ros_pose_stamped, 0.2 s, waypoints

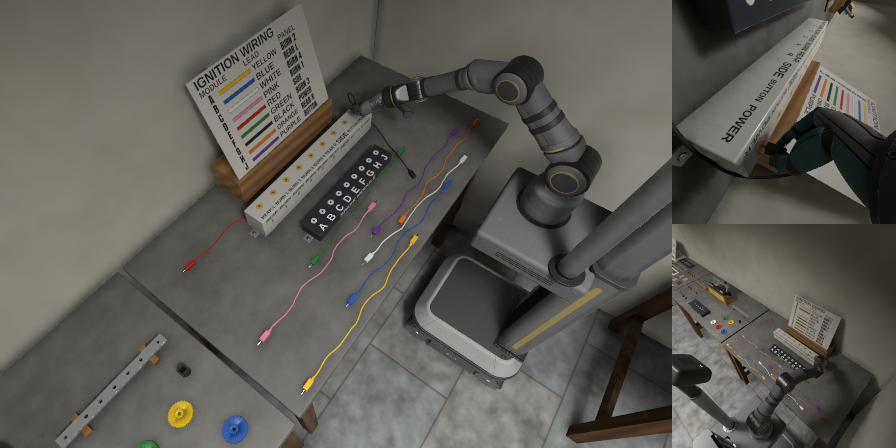R 696 9 960, 80 -22 -55, 26 96 0, 5, tips 11 27 104, 13 51 106, 6 38 53. Base. Camera 159 859 1873, 30 -43 -85, -81 -59 1
pose: {position: {x: 0.6956, y: 0.0091, z: 0.9604}, orientation: {x: 0.117, y: 0.873, z: -0.063, w: 0.469}}
gripper: {position: 0.0049}
thumb: {thumb_x: 0.0111, thumb_y: 0.0270, thumb_z: 0.1043}
index: {index_x: 0.0134, index_y: 0.0510, index_z: 0.1057}
middle: {middle_x: 0.0056, middle_y: 0.0381, middle_z: 0.0525}
base: {forward: 0.0000, left: 0.0000, turn_left: 0.000}

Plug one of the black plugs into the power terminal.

pose: {position: {x: 0.6950, y: 0.0079, z: 0.9724}, orientation: {x: 0.117, y: 0.873, z: -0.063, w: 0.469}}
gripper: {position: 0.0083}
thumb: {thumb_x: 0.0115, thumb_y: 0.0241, thumb_z: 0.1038}
index: {index_x: 0.0134, index_y: 0.0541, index_z: 0.1052}
middle: {middle_x: 0.0056, middle_y: 0.0381, middle_z: 0.0524}
base: {forward: 0.0001, left: 0.0001, turn_left: 0.000}
